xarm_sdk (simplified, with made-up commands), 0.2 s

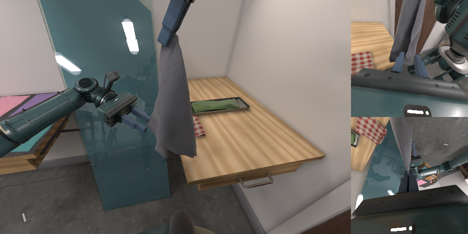R 400 30 1219, 17 46 -87, -93 36 0, 2. L 411 99 999, -38 -87 -31, -92 39 1, 28. Base. Head 2 38. Camera 116 3 1257, 79 3 -61, 4 -100 0
right.set_servo_cartesian([400.0, 29.9, 1219.1, 179.7, 29.5, -111.0])
right.set_gripper_position(15)
left.set_servo_cartesian([410.8, 98.7, 999.0, 178.4, -72.0, -111.7])
left.set_gripper_position(215)
base.move(0.0, 0.0, 0.0)
head.move(2.1, 37.9)

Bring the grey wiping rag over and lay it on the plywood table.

right.set_servo_cartesian([399.9, 29.9, 1219.2, 179.7, 29.5, -110.9])
right.set_gripper_position(23)
left.set_servo_cartesian([407.6, 91.4, 996.5, 178.5, -72.0, -111.8])
base.move(0.0, 0.1, 0.0)
